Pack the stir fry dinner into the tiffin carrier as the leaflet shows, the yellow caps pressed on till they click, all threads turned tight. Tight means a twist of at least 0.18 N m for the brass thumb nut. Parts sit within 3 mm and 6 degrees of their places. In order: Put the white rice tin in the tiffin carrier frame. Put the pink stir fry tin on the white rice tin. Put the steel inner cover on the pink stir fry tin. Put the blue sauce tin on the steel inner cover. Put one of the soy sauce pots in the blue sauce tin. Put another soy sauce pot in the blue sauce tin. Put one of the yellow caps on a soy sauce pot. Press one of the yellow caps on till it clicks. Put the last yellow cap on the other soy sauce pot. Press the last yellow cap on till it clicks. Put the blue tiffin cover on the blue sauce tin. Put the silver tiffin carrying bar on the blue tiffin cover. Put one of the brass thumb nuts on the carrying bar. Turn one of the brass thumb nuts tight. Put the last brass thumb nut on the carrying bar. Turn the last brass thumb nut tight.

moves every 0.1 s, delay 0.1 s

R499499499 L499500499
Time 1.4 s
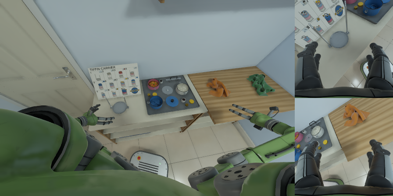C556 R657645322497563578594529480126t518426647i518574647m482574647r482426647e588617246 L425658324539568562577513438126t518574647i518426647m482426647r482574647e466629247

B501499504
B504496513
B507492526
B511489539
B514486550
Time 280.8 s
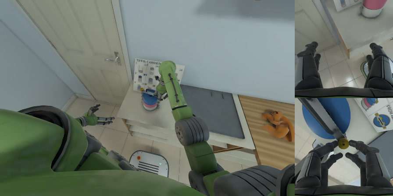C556 R526644350500600500590500543024t518480646i518520646m482511644r482489644e543594276 L425658324539568562577512438126t518574647i518426647m482426647r482574647e468616246

R496500498500529501500t500501500i500499500
R500500498500502500500t500499500i500501500m500501500r500499500
R504500499500472500500t500498500i500501500m500502500r500498500
R507500501500451500500t500497500i500502500m500503500r500497500
R508499504500444500500t500497500i500502500m500504500r500497500
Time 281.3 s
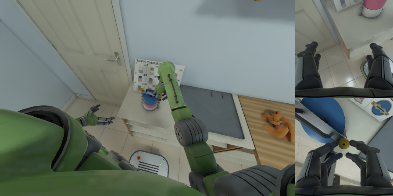C556 R526645350500600500593500537027t518478647i518522646m482512644r482488644e542596275 L426658324539568562577512438126t518574647i518426647m482426647r482574647e468616246

R508499505500442500500t500497500i500503500m500504500r500496500e501512509 Le500499500
R506499506501442500500t500499500m500505501r500495501
R504499507501443500500i500501500m500507502r500492502
R502498508500443500500m500507502r500492502
R500499508500443499500t500504500i500496500m500500501r500500502
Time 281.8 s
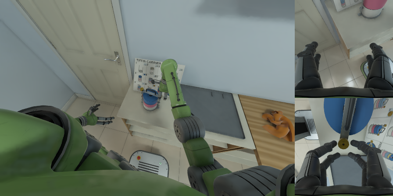C556 R529643353499600500512500599033t518476647i518525646m482520646r482481645e543600279 L425657324539568562577513438126t518574647i518426647m482426647r482574647e468614246

R498499507501442500500t500505500i500495500
R497499505501450500500t500505500e498501506
R498500502500472500500t500501500i500499500m500499500r500502500e499497503
R500499499500498500500t500504498i500495498m500495498r500506497
R503500495500528500500t500505498i500494498m500494498r500506497
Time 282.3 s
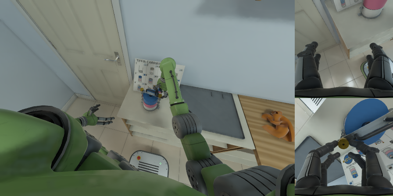C556 R528644357500600500438500579026t518479647i518521647m482519646r482482647e542602284 L426658324539568562577512438126t518574647i518426647m482426647r482574647e468615246

R504500492500549500500t500506498i500492498m500493498r500507498
R503499491500557500500r500504499
R501499490500557500500m500498500r500502500e501494491
R499499490500557500500i500494498
R497500491500558500500
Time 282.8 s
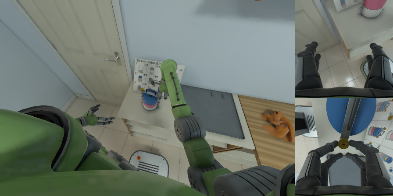C556 R529644353500600500525500597023t518480646i518519646m482512644r482489644e543599279 L425658324539568562577512438126t518574647i518426647m482426647r482574647e468615246

R495500492500558500500e499494493
R494499493500557500500e498495494 Le500501500
R493499494500557501500e498496496
R493500496500551501500e498500499
R496499498500529500500
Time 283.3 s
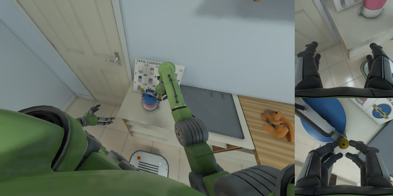C556 R525645349499600500599501517023t518480646i518520646m482512644r482489644e542596275 L426659324539568562577512438126t518574647i518426647m482426647r482574647e468615246

hold
Rt501503500i500495499m500502501r500498501
Rt501503499i500496499
Rt500502499i500497499m500501500
Rt500501500i500499500m500499500r500501500
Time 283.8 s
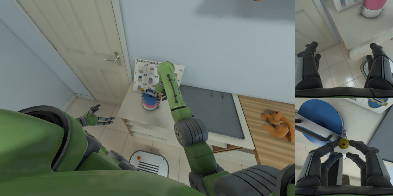C556 R525645349500600500600500509024t518480647i518520646m482513645r482488645e542596275 L425658324539568562577512438126t518574647i518426647m482426647r482574647e468615246

R501499499500493500500t499500500i500501500m500499499r500501499
R505499499500471500500t500499500i500501500m500501500r500500499
R507499501500452500500t500498500i500502500m500502500r500498500
R508500503500444500500t500497499i500502499m500503500r500496500
R507500505500442500500i500503499m500504500r500496500e501513508 Le500499500
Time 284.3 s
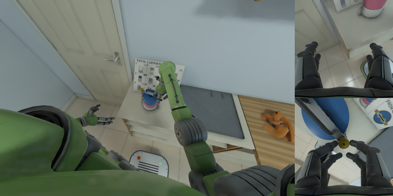C556 R527644350500600500583500556028t518478647i518522647m482514645r482488644e543597276 L426658324539568562577512438126t518574647i518426647m482426647r482574647e468615246

R506500506500442500500t500498500i500502500m500507501r500492501
R504499507500443500500m500508502r500492502
R502498508501443500500r500493502
R500500507501443500500t500503500i500497500m500498501r500501501
R498500507500443500500t500505500i500496500e498500508
